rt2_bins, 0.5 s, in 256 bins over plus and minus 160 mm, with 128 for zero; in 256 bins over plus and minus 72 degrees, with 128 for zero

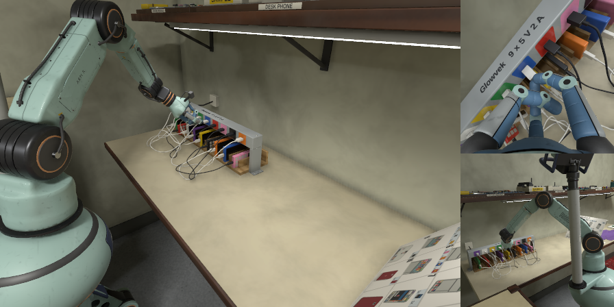R 569 269 130, 67 -33 -66, -74 -22 -64, 11, tips 0 29 103, 6 -3 141, -4 -2 141. Base. Camera 7 -655 536, 55 70 -46, 79 -62 1

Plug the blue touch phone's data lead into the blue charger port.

0 128 128 129 128 128 128 208 128 128 128 149 141 143 101 139 141 128 128 128
